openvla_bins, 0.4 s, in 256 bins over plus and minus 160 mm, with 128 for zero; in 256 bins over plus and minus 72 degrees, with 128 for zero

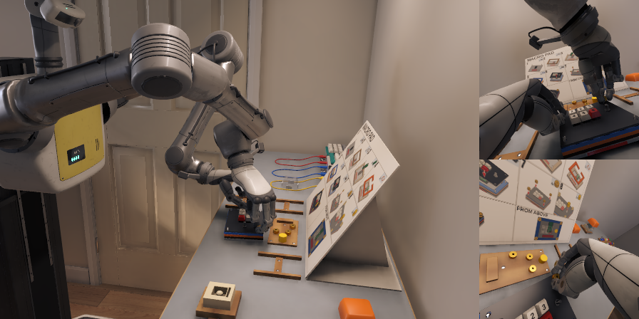R 48 161 948, -2 95 32, 55 28 -79, 6, tips 17 40 134, 26 63 135, 7 61 134, -11 44 66. L 28 133 1061, 49 86 -13, -86 50 9, 0, tips 19 -51 130, 25 -62 135, 7 -63 134, -11 -45 64. Base. Camera 481, 2 -95 -30

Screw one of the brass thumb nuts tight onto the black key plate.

130 128 129 125 209 153 0 128 128 128 128 128 128 128 128 128 128 129 125 128 128 128 128 128 128 0 128 128 128 128 128 128 128 128 128 128 128 128 128 128 128
